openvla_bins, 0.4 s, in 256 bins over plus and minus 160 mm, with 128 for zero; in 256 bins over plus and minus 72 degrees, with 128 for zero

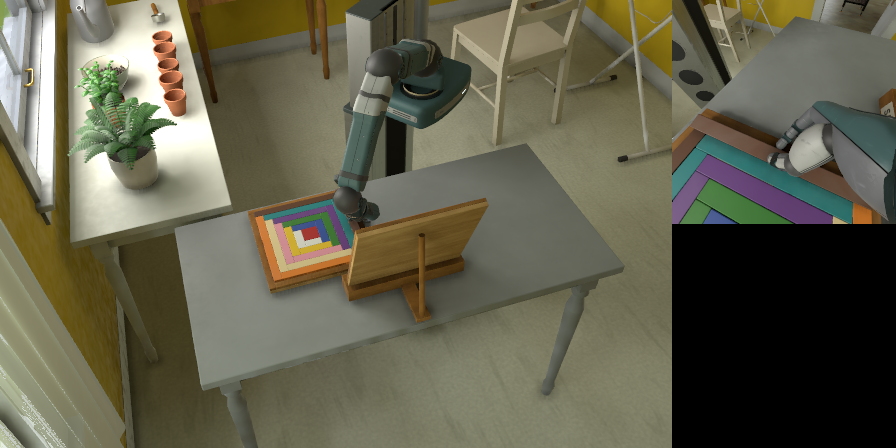R 60 -14 1970, -36 31 88, 92 -1 38, 4, tips 18 32 124, 16 58 124, 6 44 65. Base. Camera 2216, -5 -69 -72

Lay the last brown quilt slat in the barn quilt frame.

127 128 128 128 128 128 47 127 118 130 127 138 129 128 127 133 128 128 128
